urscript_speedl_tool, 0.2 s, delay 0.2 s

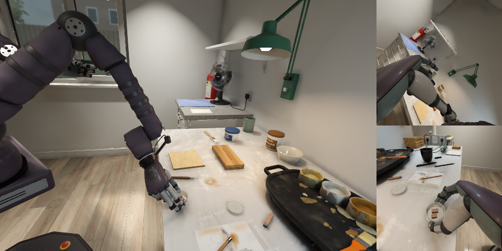R -12 438 465, 57 82 10, 17 0 -99, 48, tips 15 9 140, 24 72 140, 6 72 140, -9 37 58, -23 35 51. L -384 28 744, 96 -3 -28, -28 0 -96, 82, tips 15 25 137, 15 -109 141, 7 -35 80, -9 -32 70, -23 -31 63. Camera 458, 2 35 94, 100 -4 0

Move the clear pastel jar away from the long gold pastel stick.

speedl(in_tool([0.000, 0.000, 0.000, 0.00, 0.00, 0.00]), a=5) # right
rq_move(147) # right
set_thumb([0.000, -0.035, 0.005]) # right
set_index([0.004, 0.025, 0.005]) # right
set_middle([0.001, 0.029, 0.006]) # right
set_ring([0.000, 0.000, 0.000]) # right
set_little([0.000, 0.000, 0.000]) # right
speedl(in_tool([0.000, 0.000, 0.000, 0.00, 0.00, 0.00]), a=5) # left
rq_move(112) # left
set_thumb([0.000, -0.035, 0.002]) # left
set_index([0.000, 0.038, 0.000]) # left
set_middle([0.000, 0.000, 0.000]) # left
set_ring([0.000, 0.000, 0.000]) # left
set_little([0.000, 0.000, 0.000]) # left
